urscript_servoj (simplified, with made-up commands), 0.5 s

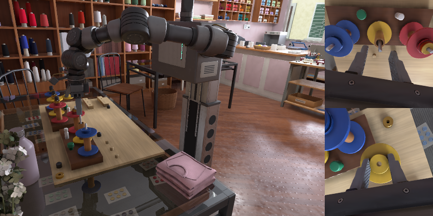R joints 92 73 -117 103 -43 -23 -53, 520 -538 104, 45 -12 -88, -24 -97 0, 34. L joints 102 -13 -121 55 -67 29 -37, 600 -20 192, 0 0 -100, -31 -95 0, 41. Torso joints 760. Base. Camera 855 878 548, -57 -74 -36, -80 60 4
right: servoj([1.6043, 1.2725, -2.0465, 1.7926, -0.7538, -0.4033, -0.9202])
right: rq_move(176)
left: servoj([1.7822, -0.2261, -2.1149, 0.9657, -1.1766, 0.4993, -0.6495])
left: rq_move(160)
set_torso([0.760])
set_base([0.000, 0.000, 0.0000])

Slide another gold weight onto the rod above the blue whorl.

right: servoj([1.7355, 1.1068, -2.0333, 2.0560, -0.9820, -0.4890, -0.6166])
right: rq_move(253)
left: servoj([1.7404, -0.0970, -2.1660, 0.9358, -1.0724, 0.4037, -0.7178])
left: rq_move(144)
set_torso([0.757])
set_base([0.000, 0.000, -0.0001])
